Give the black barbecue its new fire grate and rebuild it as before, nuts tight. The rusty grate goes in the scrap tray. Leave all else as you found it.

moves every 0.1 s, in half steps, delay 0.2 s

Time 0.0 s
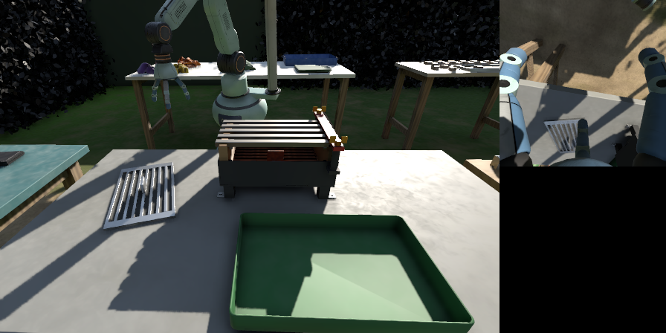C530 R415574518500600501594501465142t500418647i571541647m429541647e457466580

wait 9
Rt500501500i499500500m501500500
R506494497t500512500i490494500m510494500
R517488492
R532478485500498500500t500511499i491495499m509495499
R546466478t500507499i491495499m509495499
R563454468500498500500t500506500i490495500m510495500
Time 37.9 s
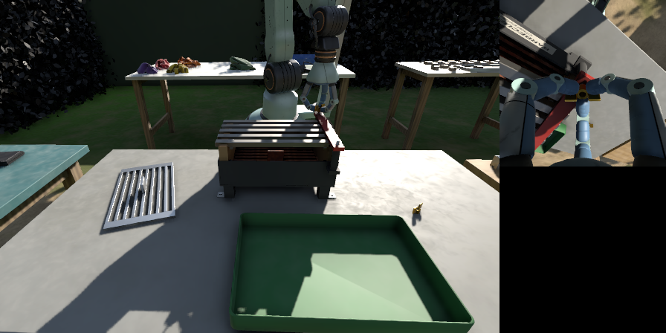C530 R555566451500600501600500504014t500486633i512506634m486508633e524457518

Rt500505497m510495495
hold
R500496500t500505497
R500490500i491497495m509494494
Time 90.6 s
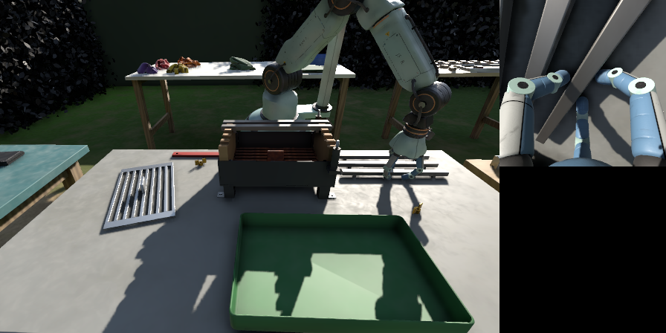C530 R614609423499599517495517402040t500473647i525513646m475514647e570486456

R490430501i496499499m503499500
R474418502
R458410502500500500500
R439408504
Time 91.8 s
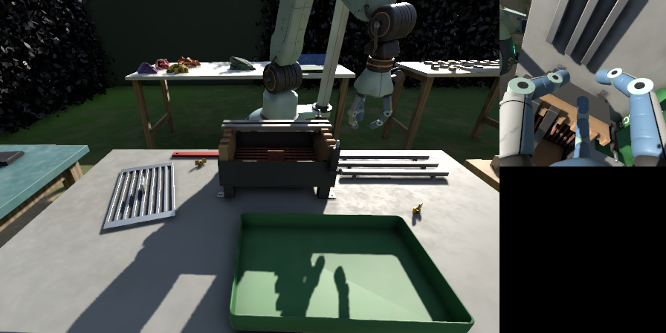C530 R578565426500599515495515401039t500473647i524514647m476514647e540462484

R377474507
R377480507500500502500
R379488507
R381498507498500502500
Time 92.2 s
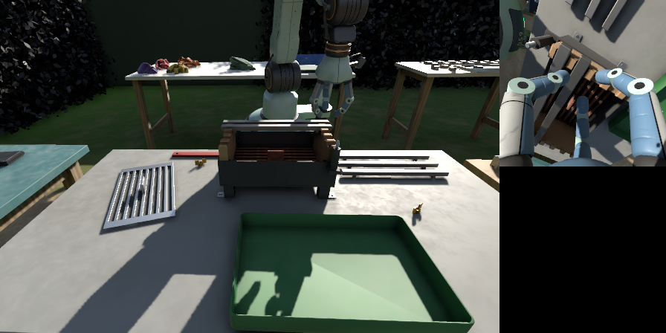C530 R551557427501599515495515401039t500473647i524514647m476514647e534458496

R395514506
R417532504
R444540501
R472536499
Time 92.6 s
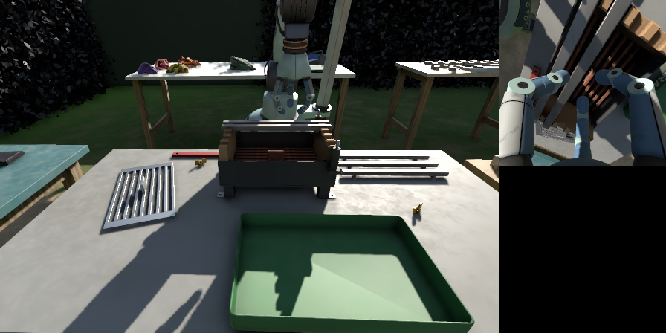C530 R529556429502599514495514401039t500473647i524514647m476514647e534458500

R490524499
hold
hold
hold
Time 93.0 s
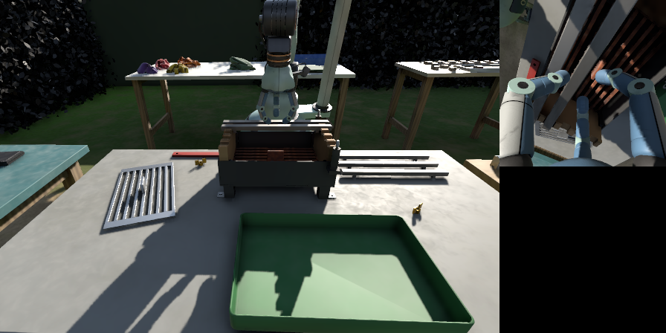C530 R519564430501599514495514401039t500473647i524514647m476514647e534458495

R500510502
R500520502
R500526500
R500528500
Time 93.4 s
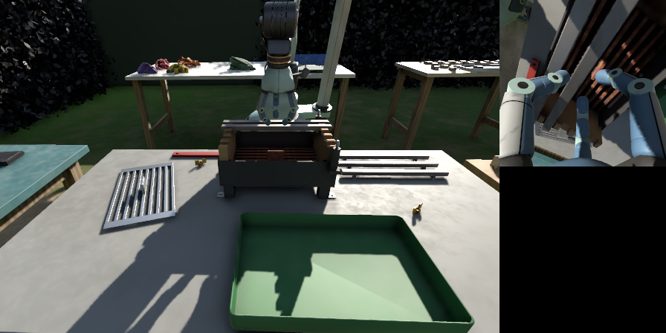C530 R519565430500599514495514401039t500473647i524514647m476514647e534458495

R500526500
R498518500
R498508500
hold
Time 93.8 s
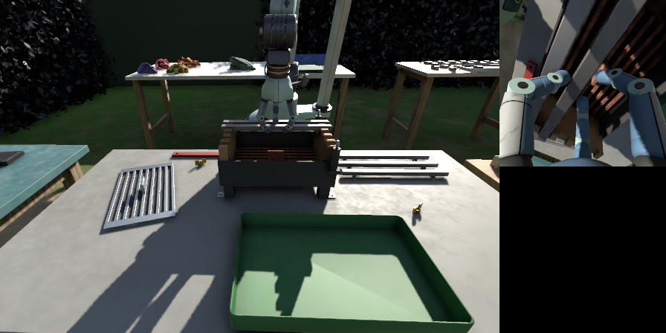C530 R519570430500599514495514401039t500473647i524514647m476514647e533459492

hold
Rt500505501i494497500m506497500
Rt500503500i496498499m504498499
Rt500511496i486492494m515491493
Rt500519490i477486485m524486485
